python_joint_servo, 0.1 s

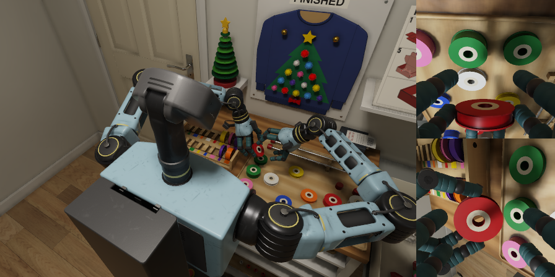R joints 80 56 -77 106 -64 63 -47, 470 -89 146, 1 69 -72, 0 -72 -69, 66, tips 18 -41 131, 19 41 131, -19 40 131, -19 -40 131. L joints 108 24 -108 96 -64 57 65, 467 -30 119, 1 -39 -92, 100 3 0, 47, tips 19 32 131, 19 -32 131, -19 -35 132, -19 34 132. Torso joints 636. Base. Camera -216 -259 802, 63 40 -66, 51 -86 -4
right.servo_j([1.391, 0.985, -1.347, 1.849, -1.122, 1.100, -0.826])
right.gripper.move(0.066)
right.move_thumb(0.018, -0.041, 0.131)
right.move_index(0.019, 0.041, 0.131)
right.move_middle(-0.019, 0.040, 0.131)
right.move_ring(-0.019, -0.040, 0.131)
left.servo_j([1.887, 0.418, -1.889, 1.668, -1.125, 0.990, 1.134])
left.gripper.move(0.047)
left.move_thumb(0.019, 0.032, 0.131)
left.move_index(0.019, -0.032, 0.131)
left.move_middle(-0.019, -0.035, 0.132)
left.move_ring(-0.019, 0.034, 0.132)
torso.move(0.636)
base.move(0.000, 0.000, 0.000)

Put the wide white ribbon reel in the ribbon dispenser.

right.servo_j([1.435, 1.107, -1.362, 1.937, -1.232, 1.134, -0.712])
right.move_middle(-0.019, 0.041, 0.131)
right.move_ring(-0.019, -0.041, 0.131)
left.servo_j([1.897, 0.453, -1.900, 1.650, -1.121, 1.048, 1.087])
left.gripper.move(0.048)
left.move_middle(-0.019, -0.024, 0.130)
left.move_ring(-0.019, 0.024, 0.130)
